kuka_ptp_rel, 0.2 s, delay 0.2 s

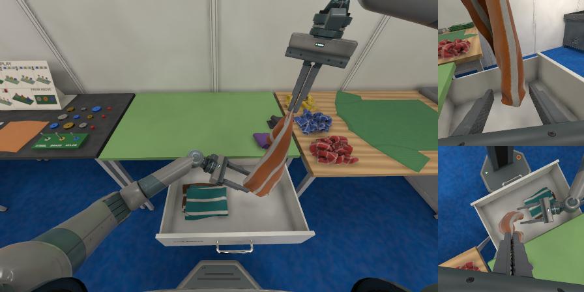R joints 114 44 -93 105 121 -98 -82, 519 -212 1202, -15 10 -98, 56 83 0, 3. L joints 36 19 -59 86 102 -56 -73, 500 -129 817, -21 -90 -37, -97 23 -1, 72. Torso joints 745. Base. Head 0 48. Camera 135 -1 1468, 67 0 -75, 0 -100 0

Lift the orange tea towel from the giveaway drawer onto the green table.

R: GRIP(0.4)
L: PTP_REL {A1 0.04, A2 -0.10, A3 -0.02, A4 -0.13, A5 0.01, A6 -0.06, A7 0.01}
L: GRIP(59.4)
